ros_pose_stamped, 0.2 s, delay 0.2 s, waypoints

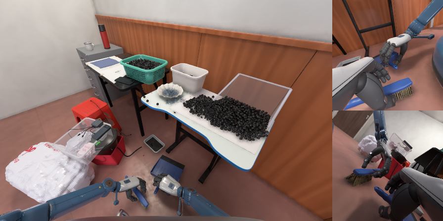R 511 54 54, 29 44 -85, 40 75 53, 56, tips 21 28 176, 30 105 178, 6 105 178, -18 106 173, -39 109 155. L 455 197 69, -21 -32 -92, -71 70 -8, 55, tips 21 -29 176, 30 -105 178, 6 -106 178, -18 -106 173, -39 -109 155. Head 0 40. Camera 139 1 1159, 76 0 -65, 0 -100 0
right_pose: {position: {x: 0.5112, y: 0.0542, z: 0.0536}, orientation: {x: 0.238, y: 0.931, z: 0.261, w: 0.091}}
right_gripper: {position: 0.0556}
right_thumb: {thumb_x: 0.0214, thumb_y: 0.0281, thumb_z: 0.1765}
right_index: {index_x: 0.0296, index_y: 0.1054, index_z: 0.1781}
right_middle: {middle_x: 0.0059, middle_y: 0.1047, middle_z: 0.1778}
right_ring: {ring_x: -0.0175, ring_y: 0.1057, ring_z: 0.1727}
right_little: {little_x: -0.0390, little_y: 0.1090, little_z: 0.1550}
left_pose: {position: {x: 0.4547, y: 0.1974, z: 0.0690}, orientation: {x: 0.371, y: -0.908, z: 0.108, w: 0.162}}
left_gripper: {position: 0.0549}
left_thumb: {thumb_x: 0.0212, thumb_y: -0.0291, thumb_z: 0.1764}
left_index: {index_x: 0.0295, index_y: -0.1048, index_z: 0.1783}
left_middle: {middle_x: 0.0059, middle_y: -0.1057, middle_z: 0.1781}
left_ring: {ring_x: -0.0176, ring_y: -0.1062, ring_z: 0.1727}
left_little: {little_x: -0.0391, little_y: -0.1091, little_z: 0.1548}
head: {pan: 0.000, tilt: 0.699}

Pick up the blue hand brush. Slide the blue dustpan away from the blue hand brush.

right_pose: {position: {x: 0.5116, y: 0.0537, z: 0.0540}, orientation: {x: 0.242, y: 0.930, z: 0.261, w: 0.091}}
right_gripper: {position: 0.0565}
right_thumb: {thumb_x: 0.0215, thumb_y: 0.0280, thumb_z: 0.1764}
right_index: {index_x: 0.0296, index_y: 0.1045, index_z: 0.1781}
right_middle: {middle_x: 0.0059, middle_y: 0.1057, middle_z: 0.1778}
right_ring: {ring_x: -0.0176, ring_y: 0.1059, ring_z: 0.1727}
right_little: {little_x: -0.0389, little_y: 0.1086, little_z: 0.1550}
left_pose: {position: {x: 0.4548, y: 0.1973, z: 0.0636}, orientation: {x: 0.370, y: -0.909, z: 0.108, w: 0.162}}
left_gripper: {position: 0.0558}
left_thumb: {thumb_x: 0.0209, thumb_y: -0.0282, thumb_z: 0.1764}
left_index: {index_x: 0.0295, index_y: -0.1048, index_z: 0.1784}
left_middle: {middle_x: 0.0058, middle_y: -0.1059, middle_z: 0.1772}
left_ring: {ring_x: -0.0176, ring_y: -0.1065, ring_z: 0.1727}
left_little: {little_x: -0.0391, little_y: -0.1089, little_z: 0.1548}
head: {pan: -0.008, tilt: 0.714}
